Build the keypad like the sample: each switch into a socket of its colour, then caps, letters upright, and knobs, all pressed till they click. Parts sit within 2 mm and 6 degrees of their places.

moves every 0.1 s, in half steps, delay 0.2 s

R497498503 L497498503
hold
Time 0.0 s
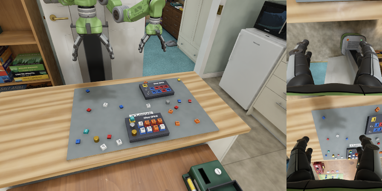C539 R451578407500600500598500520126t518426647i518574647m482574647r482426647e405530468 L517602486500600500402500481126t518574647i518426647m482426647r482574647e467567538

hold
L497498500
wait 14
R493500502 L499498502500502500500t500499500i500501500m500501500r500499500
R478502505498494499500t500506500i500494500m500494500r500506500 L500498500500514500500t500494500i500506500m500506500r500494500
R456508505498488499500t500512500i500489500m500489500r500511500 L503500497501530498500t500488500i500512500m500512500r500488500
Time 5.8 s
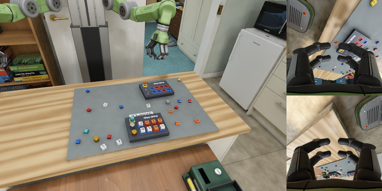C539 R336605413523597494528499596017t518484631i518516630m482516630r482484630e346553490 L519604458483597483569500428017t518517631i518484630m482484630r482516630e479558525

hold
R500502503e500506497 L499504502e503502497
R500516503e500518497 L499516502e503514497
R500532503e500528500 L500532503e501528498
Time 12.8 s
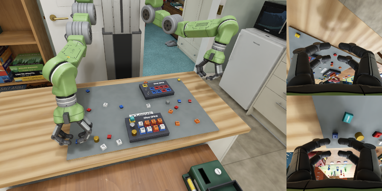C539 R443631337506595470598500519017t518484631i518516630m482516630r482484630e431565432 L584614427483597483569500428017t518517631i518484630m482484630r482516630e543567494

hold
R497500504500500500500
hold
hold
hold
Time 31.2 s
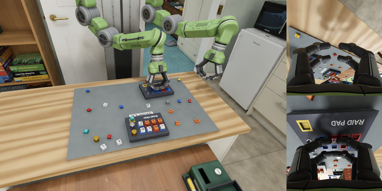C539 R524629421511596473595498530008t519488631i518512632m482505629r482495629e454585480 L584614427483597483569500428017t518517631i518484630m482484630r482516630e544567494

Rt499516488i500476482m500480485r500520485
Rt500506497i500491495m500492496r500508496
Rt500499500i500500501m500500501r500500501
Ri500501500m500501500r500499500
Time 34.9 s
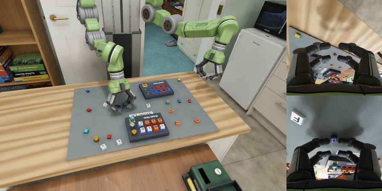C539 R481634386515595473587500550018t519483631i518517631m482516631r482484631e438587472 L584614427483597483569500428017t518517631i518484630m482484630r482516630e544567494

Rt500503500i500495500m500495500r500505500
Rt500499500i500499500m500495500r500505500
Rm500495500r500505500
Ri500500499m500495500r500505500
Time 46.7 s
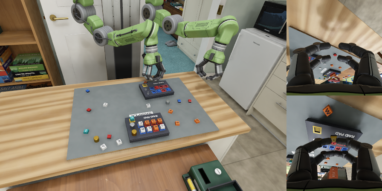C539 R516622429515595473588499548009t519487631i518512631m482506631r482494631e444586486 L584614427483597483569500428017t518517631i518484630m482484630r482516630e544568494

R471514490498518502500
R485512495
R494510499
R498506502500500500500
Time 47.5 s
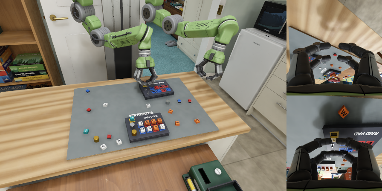C539 R508626425509595470595500531009t519487631i518512631m482506631r482494631e441588487 L584614427483597483569500428017t518517631i518484630m482484630r482516630e544568494

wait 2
R500502502498498500500
R500506502
R500508502
R498508502498500500500
R498508502
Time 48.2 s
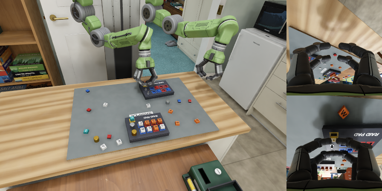C539 R508627425510595470595500531009t519487631i518512631m482506631r482494631e441588487 L584614427483597483569500428017t518517631i518484630m482484630r482516630e544568494

R498508502
hold
hold
hold
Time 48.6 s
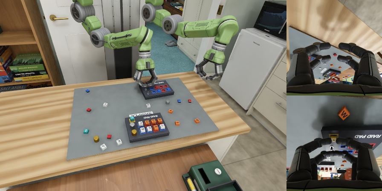C539 R508629425510595469595501532009t519487631i518512631m482506631r482494631e441589488 L584614427483597483569500428017t518517631i518484630m482484630r482516630e544568494

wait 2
R495506503t499514491i501478485m500480485r500520485
R493514505t499519486i501472477m500474477r500527477
R491522506t499520486i501471477m500473477
R490528508
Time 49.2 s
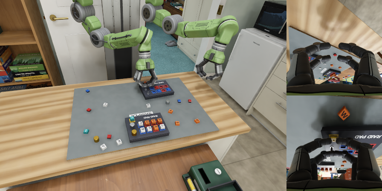C539 R508629426510594468595500531009t518487630i518512631m482505630r482495630e440589488 L584614427483597483569500428017t518517631i518484630m482484630r482516630e544568494

R488530508
R488534508i500470478
hold
R488530508
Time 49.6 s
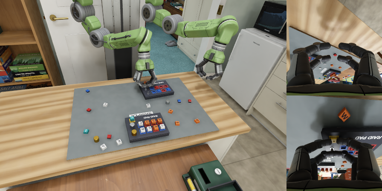C539 R508630426511594469595500531010t517487629i518513630m482505630r482495630e440589488 L584614427483597483569500428017t518517631i518484630m482484630r482516630e544568494

R493520507
R495510503
R498502502
R500496500
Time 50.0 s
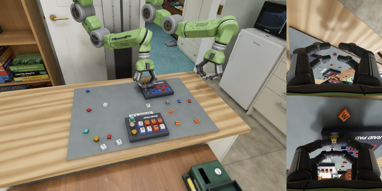C539 R508630426510595470595500531009t517487630i518513630m482505630r482495630e441589488 L584614427483597483569500428017t518517631i518484630m482484630r482516630e544568494

R500496500
hold
hold
Rt502521485
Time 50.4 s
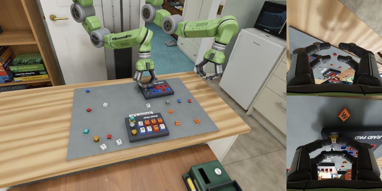C539 R508630425509595470595501531009t517487631i518512631m482505630r482495630e441589488 L584614427483597483569500428017t518517631i518484630m482484630r482516630e544568494

Rt501516489i500477483m500479484r500521484 L496498499500502500500
Rt500506496i500491495m500492495r500508495 L485502491500512500500
R498500502500500500500t499499500i500500499m500499500r500500501 L473504481498524502500
Rt500498500i500501500m500501500r500499500 L456510465497540504500
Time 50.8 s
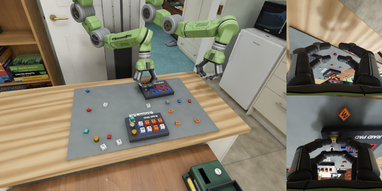C539 R508629425510595469595501532009t517487631i518512632m482505630r482495630e441589488 L583614426482597484567500425017t518517631i518484630m482484630r482516630e544567493

R498496502t500497500i500502500m500501500r500499500 L442516452497554504500
R498482502t500497500i500503500m500502499r500499499 L433522446497564504500
R490468498500498500500t500495499i500506500m500507499r500493499 L433526446497566504500
R462462486500490500500t501497500i500504500m500509500r500491500 L438532451497560506500
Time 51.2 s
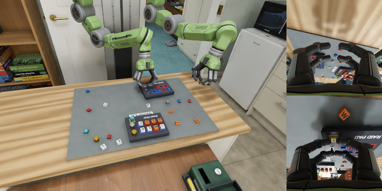C539 R508628425509595469595501532013t517485631i518513631m482507631r482493631e441588488 L572618417474596491534500406017t518517631i518484630m482484630r482516630e544566486

R430464474502482500500t501500499r500492500 L447536457499552506500
R403470465502476500500i500500499 L459538468499540504500
R386476457502470500500 L470540476498528502500
R378482456504468503500 L482536488498516500500
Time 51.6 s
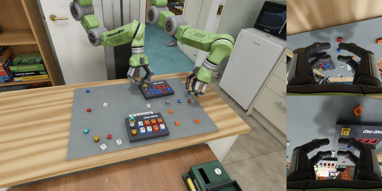C539 R495621420513595471590500543018t518483631i518517631m482516631r482484631e435587489 L560626407469595502495501400017t518517631i518484630m482484630r482516630e544564475

R378486456504468503500 L493530497498506500500
R381488454502468502500 L498522502
R379490454502470502500 L500512502
R378492456501470504500 L500504502
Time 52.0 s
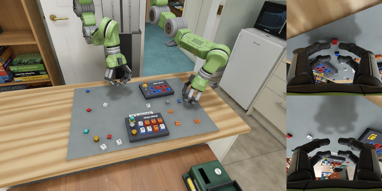C539 R469617410519596477577499563018t518483630i518517630m482516631r482484630e428585491 L558633406469595504487500401017t518517631i518484630m482484630r482516630e544566472

R378494456501468504500
R378496456501468504500
R378494456501470504500
R384494457501470504500
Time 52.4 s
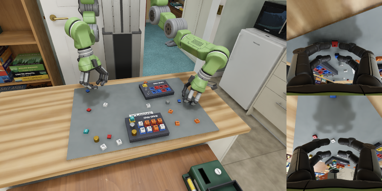C539 R440616400523596484558500581018t518483630i518517630m482516631r482484630e425581484 L558634406469595504488500401017t518517631i518484630m482484630r482516630e544566473

R390496460501472504500
R401498466501474504500
R412496469499476504500
R426496473499480504500
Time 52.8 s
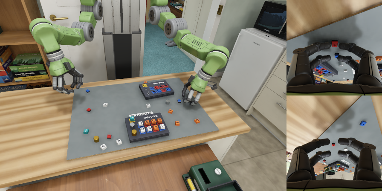C539 R418615391524597490540499592018t518483630i518517630m482516631r482484630e419575472 L558634405469595504488500401017t518517631i518484630m482484630r482516630e544566473

R439496480500486502500
R454498485500488502500
R465498489500492502500
R477498493500494502500
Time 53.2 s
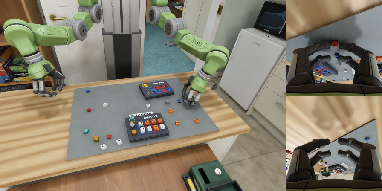C539 R406615387524597493531499595018t518483630i518517630m482516631r482484630e414571464 L558634405469595504488500401017t518517631i518484630m482484630r482516630e544566473

R488498498
R494498501
hold
hold
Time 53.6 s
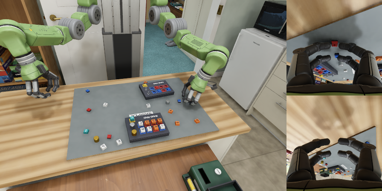C539 R403615386524597494528499596018t518483630i518517630m482516631r482484630e412569462 L558634406469595504488500401017t518517631i518484630m482484630r482516630e544566473

hold
hold
hold
R504500503
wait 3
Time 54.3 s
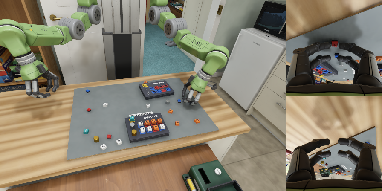C539 R403615386524597494528500596018t518483630i518517630m482516631r482484630e412570462 L558634406469595504488500401017t518517631i518484630m482484630r482516630e544566473

L500500502t500495499i500505500m500504500r500495500
hold
Lt500495499m500504500
Lt500497500i500505500m500505500r500495500
Lt500502500i500501500r500495500
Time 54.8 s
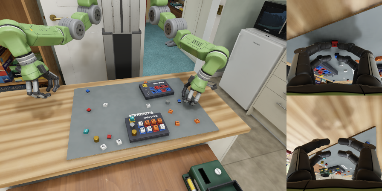C539 R403615386524597494528500596018t518483630i518517630m482516631r482484630e412570462 L558634405469595504488500401010t518513630i518487631m482487630r482512630e544566473

Li500500499m500505500r500495500
Li500500499m500505500r500495500
Lm500505500
Lt500496499i500505498m500503498r500496498
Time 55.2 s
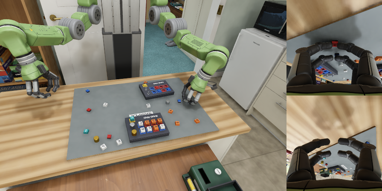C539 R403615386524597494528500596018t518483630i518517630m482516631r482484630e412570462 L558634406469595504488500401011t518514630i518488631m482492630r482507630e544566473

L500496502t500497500i500502500m500502499r500498499
L499488504m500503500
L495478505t500496498i500505497m500506497r500494497
L480466510500492500500t500494496i500510494m500511493r500489493
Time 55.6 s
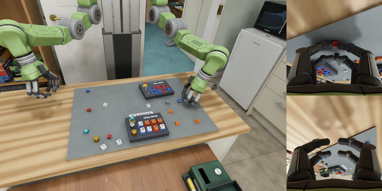C539 R403615386524597494528500596018t518483630i518517630m482516631r482484630e412569462 L558633405469595504488500401009t518513631i518488631m482493631r482506631e544566473

L458458518500482500500t500491494i500514491m500514490r500486490
L433462532500474500500m500513491r500487491
L415470540500468500500i500515491m500514491r500486491
L413480540502466502500
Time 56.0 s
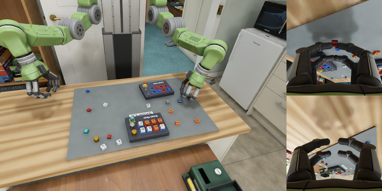C539 R403615386524597494528499596018t518483630i518517630m482516631r482484630e412569462 L552626408469595500497499400009t518513631i518488631m482494630r482506630e538568481

L419488537502468502500
L433498530502472502500
L446504524502478502500
L462512519500484502500
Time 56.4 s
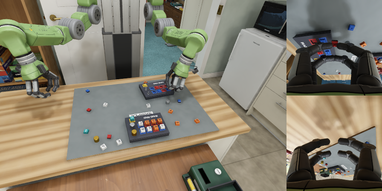C539 R403615386524597494528500596018t518483630i518517630m482516631r482484630e412569462 L534622416470595493521499402009t518513631i518488631m482494630r482506630e529573494

L477516514500490500500
L488514508
L497510504
L500506502500500502500
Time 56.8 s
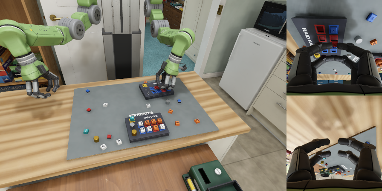C539 R403615386524597494528500596018t518483630i518517630m482516631r482484630e412569462 L526625419471595490531500405009t518513631i518488631m482494630r482506630e526576500

L502502502
hold
hold
hold
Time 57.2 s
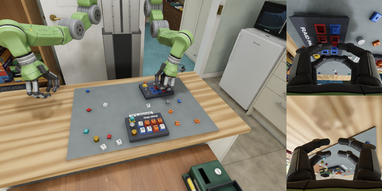C539 R403615386524597494528500596018t518483630i518517630m482516631r482484630e412569462 L526626419470595490531500405009t518513631i518488631m482494630r482506630e526577500

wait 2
L502504502500498500500
L502510502498498500500
L500510502498498500500
L500508502
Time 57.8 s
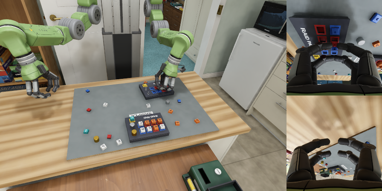C539 R403615386524597494528500596018t518483630i518517630m482516631r482484630e412569462 L526627419471595489532499405009t518513631i518488631m482494630r482506630e526577500

L502508502
L502508502
hold
hold
